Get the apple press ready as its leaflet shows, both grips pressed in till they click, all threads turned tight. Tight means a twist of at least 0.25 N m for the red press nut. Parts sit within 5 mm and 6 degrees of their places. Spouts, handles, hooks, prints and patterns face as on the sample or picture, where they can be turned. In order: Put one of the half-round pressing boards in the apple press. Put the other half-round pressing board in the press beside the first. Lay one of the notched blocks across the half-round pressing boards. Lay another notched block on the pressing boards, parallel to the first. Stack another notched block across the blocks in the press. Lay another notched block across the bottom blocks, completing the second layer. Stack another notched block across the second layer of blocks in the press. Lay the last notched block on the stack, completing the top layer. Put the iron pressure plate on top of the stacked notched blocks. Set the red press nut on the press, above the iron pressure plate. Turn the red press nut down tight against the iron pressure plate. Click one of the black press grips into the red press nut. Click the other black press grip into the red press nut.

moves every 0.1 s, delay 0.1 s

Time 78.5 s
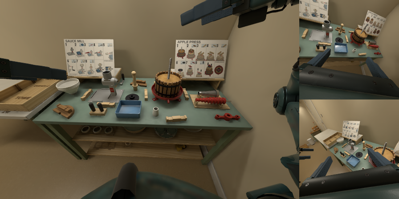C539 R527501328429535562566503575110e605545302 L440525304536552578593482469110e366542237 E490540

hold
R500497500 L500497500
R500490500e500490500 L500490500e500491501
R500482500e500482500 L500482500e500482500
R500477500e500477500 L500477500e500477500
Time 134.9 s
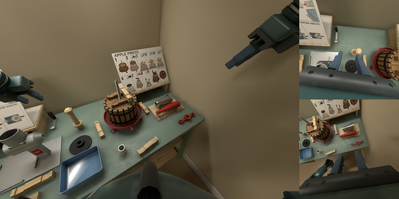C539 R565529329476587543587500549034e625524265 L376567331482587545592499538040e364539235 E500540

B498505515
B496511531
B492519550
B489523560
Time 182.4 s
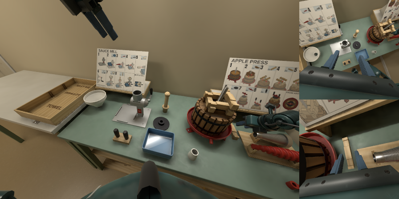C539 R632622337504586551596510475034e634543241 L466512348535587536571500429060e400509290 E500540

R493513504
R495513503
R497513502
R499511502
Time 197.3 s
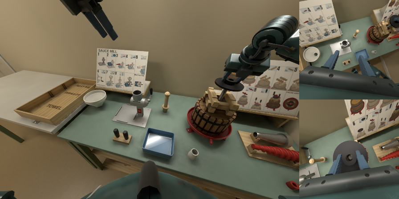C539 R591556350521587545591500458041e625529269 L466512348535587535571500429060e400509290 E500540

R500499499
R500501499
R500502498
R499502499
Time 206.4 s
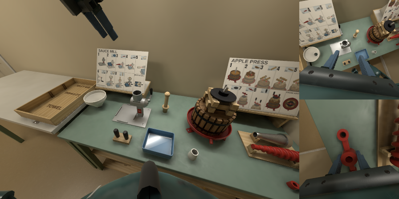C539 R667637269500600500524500597042e632546213 L466512348535587535571500429060e400509290 E500540

R495468505500499500500
R491461509e497499489
R487456514500498500500e497501491
R484454518500497500500
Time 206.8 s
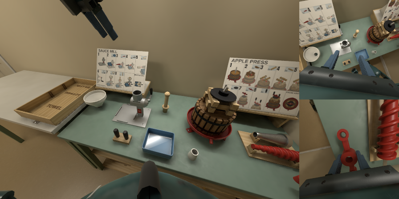C539 R665626271500600500523500597042e631544209 L466512348535587535571500429060e400509290 E500540

R481452520500496500500
R479452521500495500500
R479453522500495500500e503500509
R478455523500495500500e504501513
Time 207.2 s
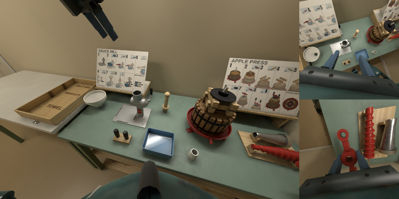C539 R656604280500600500517500599042e631544208 L466512348535587535571500429060e400509290 E500540

R477455524500495500500e505501518
R476456525500495501500
R475458526500495501500
R474459528500495500500
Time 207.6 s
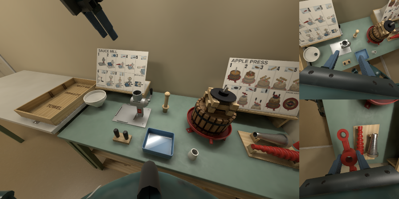C539 R646586290500600500510500599042e633543215 L466512348535587535571500429060e400509290 E500540

R473460528500495500500
R471461529501495500500
R471464530500496500500
R470465532500495500500
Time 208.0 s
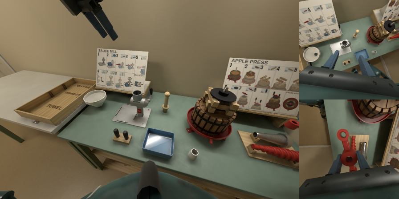C539 R635569302500600500503500600042e635540229 L466512348535587535571500429060e400509290 E500540

R469467533500495500500
R467470534501495500500
R466473534501495500500e490480541
R466476535500495500500e488478538
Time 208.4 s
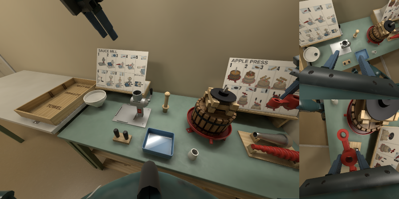C539 R621556316500600500496500600042e633536247 L466512348535587536571500429060e400509290 E500540

R465478536500496500500e484478540
R462486539500495500500e481479539
R462491539501495500500e479480537
R464498538501496500500e478484535
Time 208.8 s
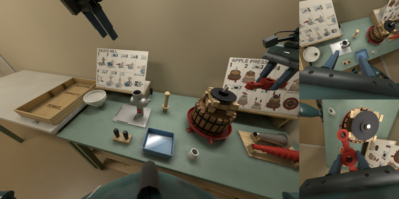C539 R608549330500600500490500599042e627526264 L466512348535587535571500429060e400509290 E500540

R466505535501497500500e479491531
R471513530500497500500e481497527
R478517523e486502519
R487517514e492504512
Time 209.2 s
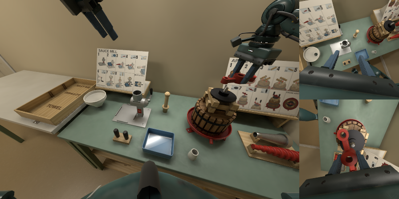C539 R593553346500600500484500599042e618522277 L466512348535587535571500429060e400509290 E500540

R493515507e498505504
R497508502
R499503500
hold
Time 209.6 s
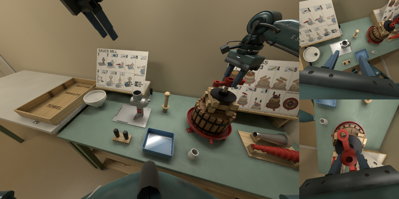C539 R590558349500600500484500599042e616524281 L466512348535587535571500429060e400509290 E500540

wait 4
R500497499
hold
hold
hold
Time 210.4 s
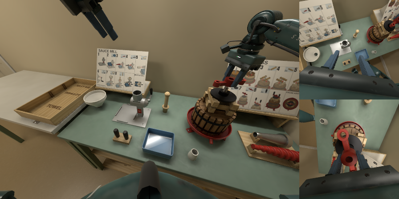C539 R590558349500600500484500599042e616524280 L466512348535587535571500429060e400509290 E500540

R501501499501499500500
R502503499502499500500
R502504499
R501503499
R500504500
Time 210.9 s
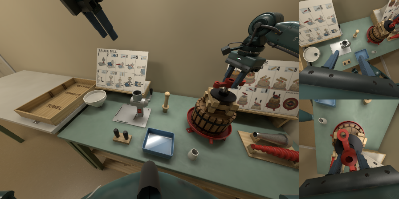C539 R590560348500600502483498599042e617524279 L466512348535587535571500429060e400509290 E500540

R500506500
R500507500
R500506500
R501503498
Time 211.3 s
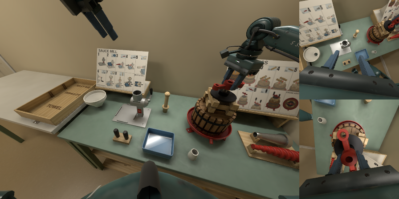C539 R590562349499600502483498599042e618526279 L466512348535587535571500429060e400509290 E500540

hold
hold
R500500499501512501500
R500499499501525501500
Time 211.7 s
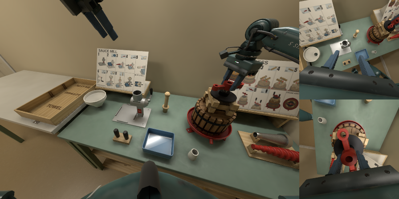C539 R590563349500600501485499599042e617526279 L466512348535587535571500429060e400509290 E500540

R500499498501537501500
R500499498501545501500
R500499498501549501500
R500499498501551501500e502497496
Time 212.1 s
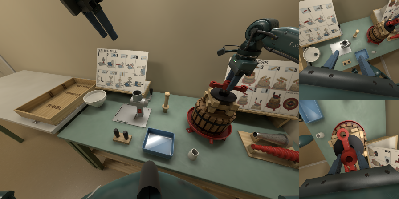C540 R590563348500600501540499592042e617526279 L466512348535587535571500429060e400509290 E500540

R500499499501550501500
R500499499501550501500
R500499499501550501500
R500499499501550501500
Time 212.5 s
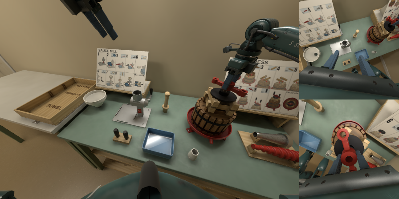C539 R590563348500600501591499542042e617525279 L466512348535587535571500429060e400509290 E500540

R500499499501549501500e502497496
R500499499501550501500
R500499500501550502500
R500499500501550502500
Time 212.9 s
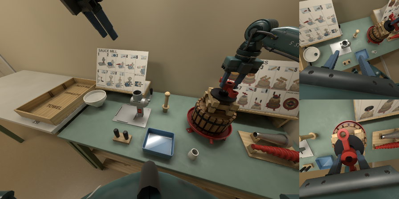C539 R590563348501600501596500472042e617524279 L466512347535587535571500429060e400509290 E500540

R500499500501550502500
R500499500501550502500
R500499500501543502500e501497498
R500499500501533502500
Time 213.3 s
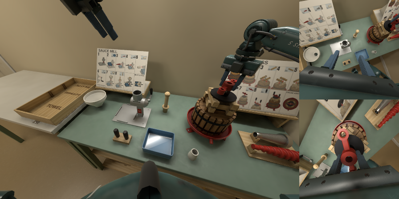C539 R590563348501600501555500416042e617524279 L466512348535587535571500429060e400509290 E500540

R500498500501518502500
R500500500501507502512
hold
hold
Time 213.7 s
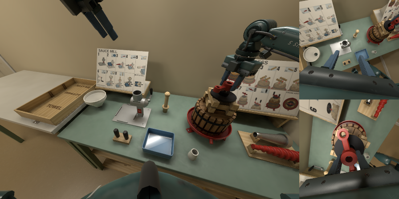C539 R590563349501600501534501406047e617523279 L466512348535587535571500429060e400509290 E500540

R500500500501500501500
R500499500
R500492500
R500485500
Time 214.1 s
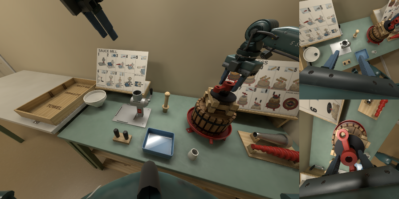C539 R590563349500600502534502406054e617523279 L466512348535587535571500429060e400509290 E500540

R500480502
R502481505
R506485514
R509490523499500500460
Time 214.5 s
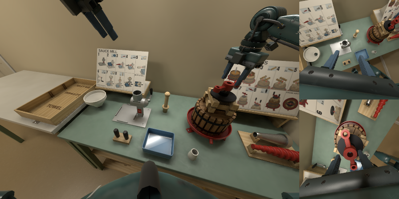C539 R591555350499600502534502406054e616521280 L466512348535587535571500429060e400509290 E500540

R510498527498500499460
R510504526499500499460
R508511519500500499460
R505515510500500500467
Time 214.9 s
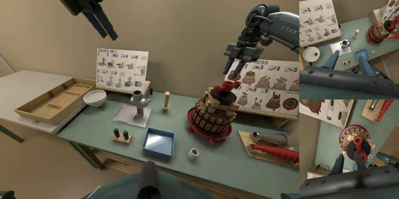C539 R595555361500600500534500406028e608519288 L466512348535587536571500429060e400509290 E500540

R502518504
R500517501
R500515500
R500511500
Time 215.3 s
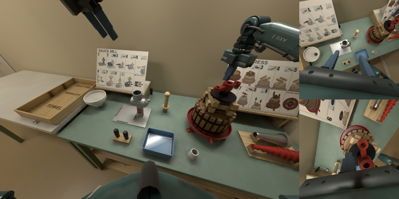C539 R595561362500600500534500406000e607522289 L466512348535587535571500429060e400509290 E500540

R500507500
hold
hold
hold
R512499492
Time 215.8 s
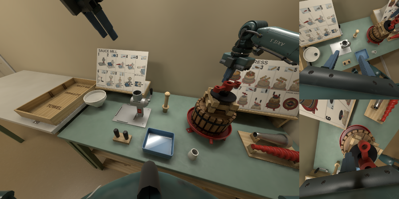C539 R595564362500600500534500406000e608523289 L466512348535587535571500429060e400509290 E500540

R522499483
R524500467
R517500455e534503460
R500501449e531504459
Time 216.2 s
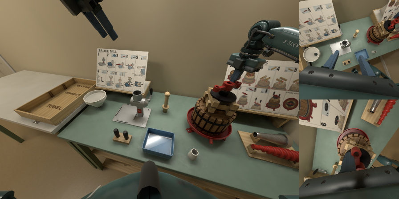C539 R602564355500600500534500406000e615524282 L466512348535587535571500429060e400509290 E500540

R482501452e523505465
R466501464
R454500478
R448500500499500500500
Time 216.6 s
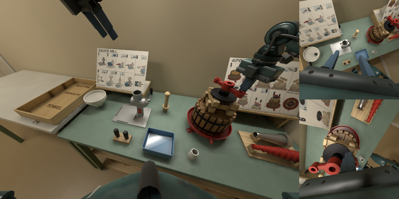C539 R597564337500600501534501406000e625526268 L466512348535587535571500429060e400509290 E500540

R450501519
R463501537
R478500547
R501500550
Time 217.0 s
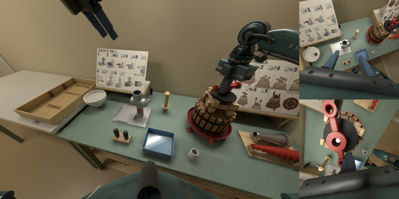C539 R578564343500600500534500406000e617523279 L466512348535587535571500429060e400509290 E500540

R521501547
R536501535
R547501521
R552501498e514500488
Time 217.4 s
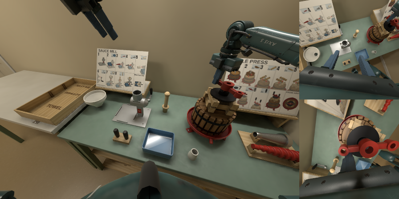C539 R584564361500600499534499406000e606523290 L466512347535587536571500429060e400509290 E500540

R549501478e528500473
R535500462
R520501453
R496501450
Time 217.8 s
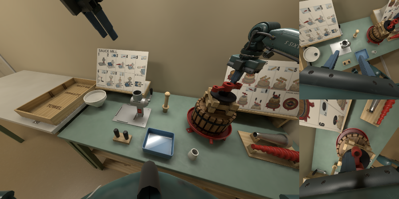C539 R601565357500600500534500406000e616524281 L466512348535587536571500429060e400509290 E500540

R477500453
R462500465
R452500482
R448500505
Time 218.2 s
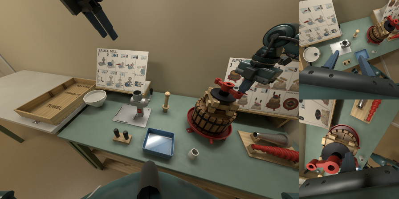C539 R596565336500600501534501406000e625526268 L466512348535587535571500429060e400509290 E500540

R453500524e475489535
R467500539e469488539
R483500548
R506501550
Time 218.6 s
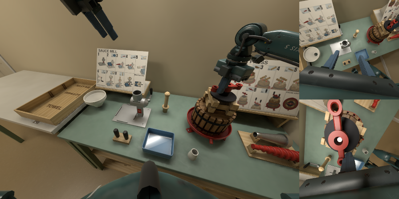C539 R577565344500600500534500406000e616522280 L466512347535587535571500429060e400509290 E500540

R525502545
R540501532
R550501514
R551501492
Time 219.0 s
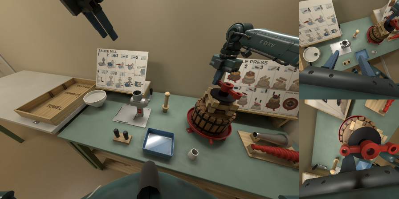C539 R585566362500600499534500406000e606523290 L466512348535587535571500429060e400509290 E500540

R546501474
R531501460
R514501450
R491500449
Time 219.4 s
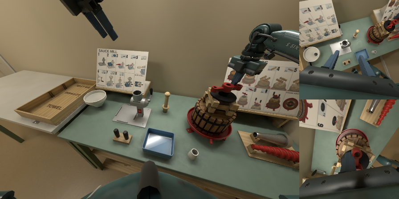C539 R603566353500600500534500406000e617525280 L466512348535587535571500429060e400509290 E500540

R473500455
R459500470e505496489
R450500488e494491507
R449500510
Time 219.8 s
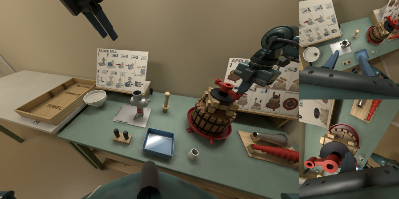C539 R597566336500600501534501406000e625526268 L466512348535587535571500429060e400509290 E500540

R456500528
R471500542
R489500550
R511501550
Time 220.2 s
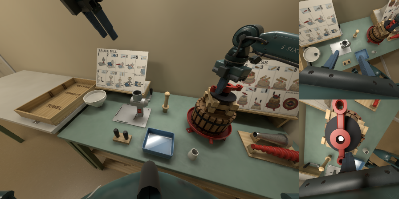C539 R577566345500600500534500406000e615522281 L466512348535587536571500429060e400509290 E500540

R529501543
R543501527
R552501509
R552501488
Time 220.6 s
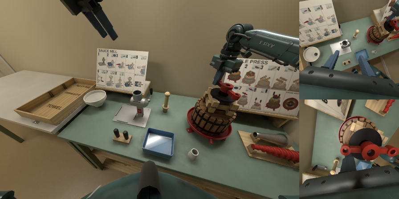C539 R586567362500600499534499406000e607523290 L466512347535587536571500429060e400509290 E500540

R543501470
R528501457
R509501448
R486500450
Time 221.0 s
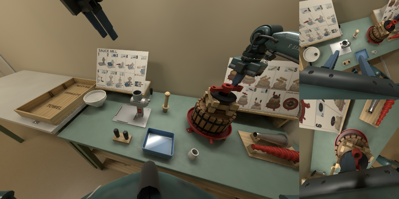C539 R603567352500600500534500406000e618525279 L466512348535587535571500429060e400509290 E500540

R470500458e515501474
R462500473
R459501488
R464500501
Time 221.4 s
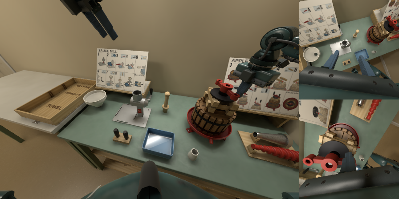C539 R594567335500600501534501406000e625526267 L466512348535587535571500429060e400509290 E500540

R472500506
R484500505
hold
hold
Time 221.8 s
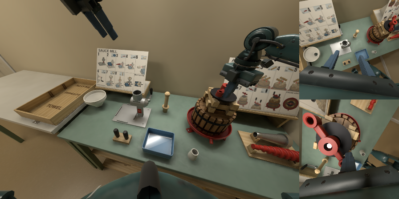C539 R583567336500600500534500406000e622524272 L466512348535587535571500429060e400509290 E500540

hold
hold
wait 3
R492500508
R484500516
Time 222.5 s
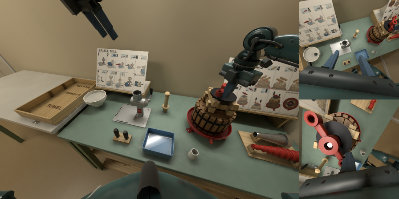C539 R582567336500600500534500406000e622524273 L466512348535587535571500429060e400509290 E500540

R482500521
R487500520
R492500518
R495500516
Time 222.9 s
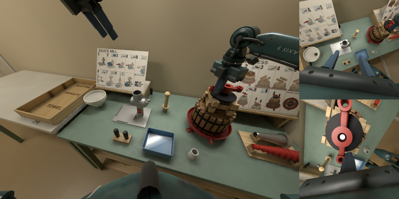C539 R576567343500600499534499406000e616523280 L466512348535587535571500429060e400509290 E500540

R496500514
R496500510
hold
hold
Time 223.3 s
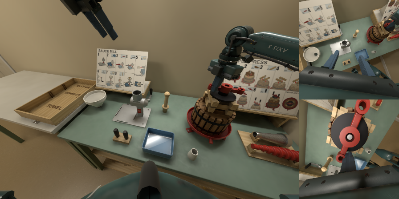C539 R576567348500600499533499406000e613523284 L466511348535587536571501429060e400509291 E500540

hold
R497500499
R498499493
R498492493
R500484496
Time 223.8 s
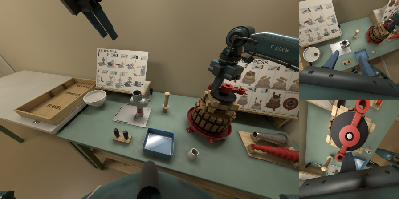C539 R575567347500600500534500406000e614523282 L466512348535587535571500429060e400509290 E500540

R498479498
R492478498500499499500e494486501
R480481496500496499500
R468486492501492498540
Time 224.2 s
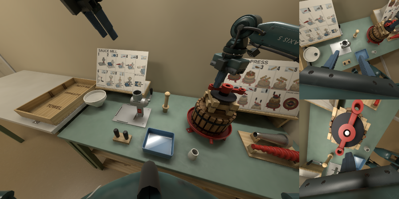C539 R574560345500600500534500406000e613519282 L466512348535587535571500429060e400509290 E500540

R458495490502486497540
R452502489503481495540
R448508489503476495540
R449512490504474495534
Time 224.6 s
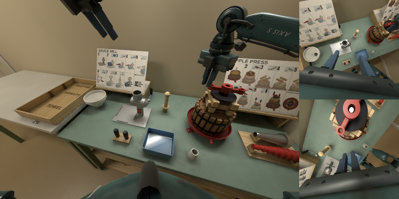C539 R557556341505600503551500414016e607515287 L466512348535587535571500429060e400509290 E500540

R450516490504474495500
R451518490505474495500
R450521490506474496500
R451523491506474497500e473501516
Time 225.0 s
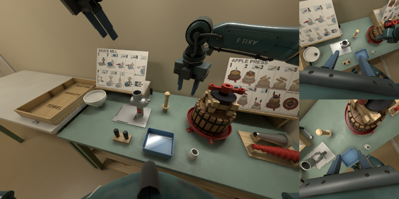C539 R536563337510599512580499440050e597515294 L466512348535587535571500429060e400509290 E500540

R452525491506474498500e473502515
R453526492506474498500
R453528492507473499500
R453530492507473499500
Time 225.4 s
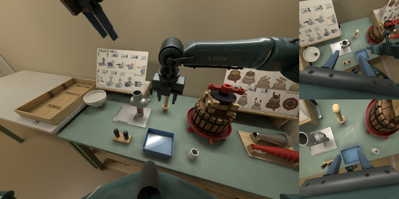C539 R518572333508597523595500469050e585516301 L466512348535587535571500429060e400509290 E500540

R454530491507474500500
R455531492507474501500
R455533491507474502500
R456534491507474502500
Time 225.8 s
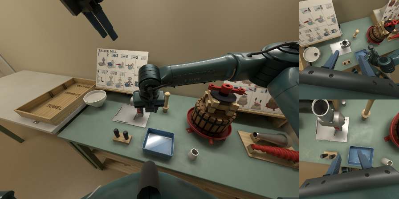C539 R496586329496594535599500513050e573522307 L466512348535587535571500429060e400509290 E500540

R457535491506475502500e473518506
R459536492506477503500
R463535493505482503500
R469532494503488502500
